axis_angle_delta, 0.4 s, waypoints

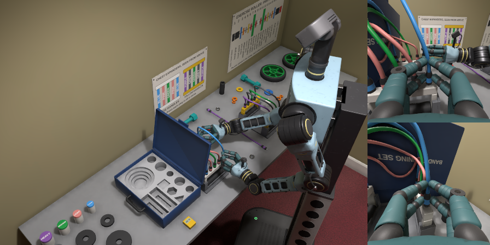R 490 -39 142, 67 74 5, 73 -67 11, 0, tips 18 -9 132, 19 8 131, -19 8 131, -19 -16 131. L 339 34 144, 86 -51 5, -51 -86 -2, 1, tips 19 7 131, 19 -10 132, -19 -11 130, -19 13 131. Base. Camera 95 1187 1447, 27 -68 -68, -93 -36 0

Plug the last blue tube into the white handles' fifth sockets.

right position: -0.1 -0.1 -1.1; rotation: -0.71 0.70 -0.01 1.1; thumb: 0.1 2.8 -1.8; index: 0.0 -3.9 -3.0; middle: 0.0 -3.7 -2.8; ring: 0.0 3.9 -2.6
left position: 0.0 0.0 -1.1; rotation: 0.42 0.91 0.01 1.2; gripper: 0.0; thumb: 0.0 -2.7 -1.8; index: 0.0 4.0 -3.0; middle: 0.0 3.7 -2.6; ring: 0.0 -3.8 -2.6
base: 0.0 0.0 0.0
